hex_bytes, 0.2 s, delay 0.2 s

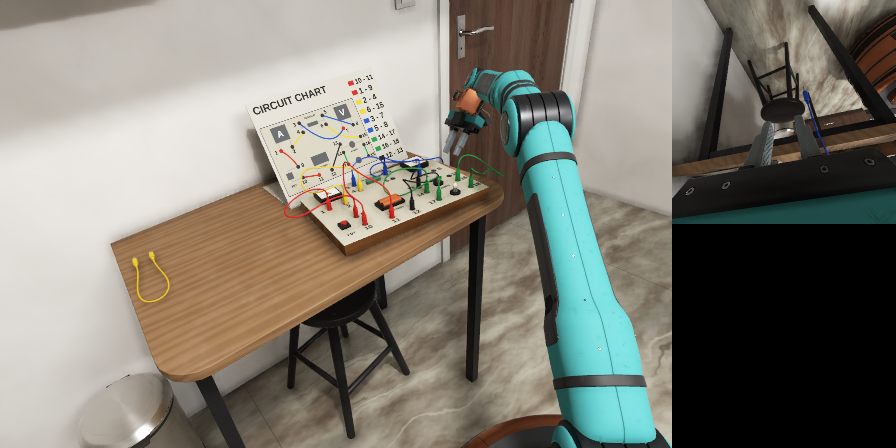R 295 552 1252, -50 78 -37, 58 -1 -81, 30. Base. Camera 1298, -8 52 85, 99 15 0

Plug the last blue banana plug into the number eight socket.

8278869B97457DF758BA0800800800
